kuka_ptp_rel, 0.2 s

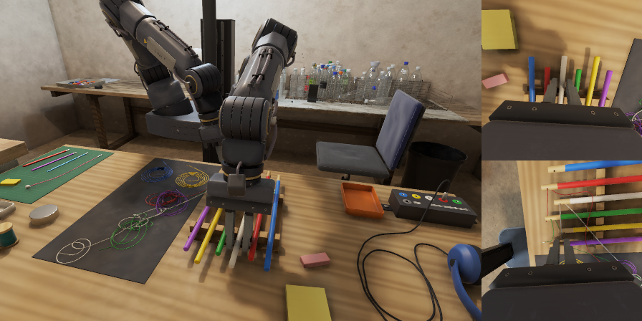R joints -26 65 22 78 -33 48 -30, 452 179 49, -1 26 -97, 100 -1 -1, 8. L joints 6 67 4 41 -26 61 3, 708 260 26, 18 0 -98, -2 -100 0, 18. Torso joints 536. Camera 1067 322 368, -89 -15 -44, -18 98 2

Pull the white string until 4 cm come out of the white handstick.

R: PTP_REL {A1 -0.01, A2 -0.08, A3 0.05, A4 -0.08, A5 0.05, A6 0.16, A7 -0.04}
R: GRIP(15.2)
L: PTP_REL {A1 -0.06, A2 -0.08, A3 0.00, A4 0.03, A5 0.01, A6 0.07, A7 0.03}
L: GRIP(24.0)
